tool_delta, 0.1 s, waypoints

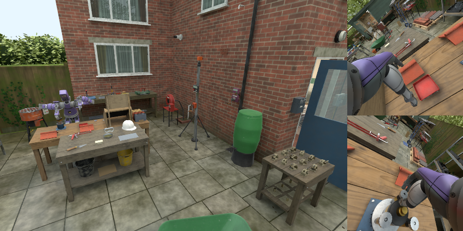R -2088 1121 2879, 0 100 0, 23 0 -97, 28, tips 14 26 124, 23 69 125, 6 69 125, -10 40 65. L -1779 1000 3088, 0 100 0, -41 0 91, 72, tips 15 12 123, 15 -106 124, 6 -44 74, -10 -40 66. Base. Camera 2097, 0 34 94, 100 -1 0

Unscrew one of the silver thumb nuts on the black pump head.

R500500501500500606500t501499500i500500500m500499500r500500500 L500500499500500500499t500500500i500500500m500500500r500500500 B500500500
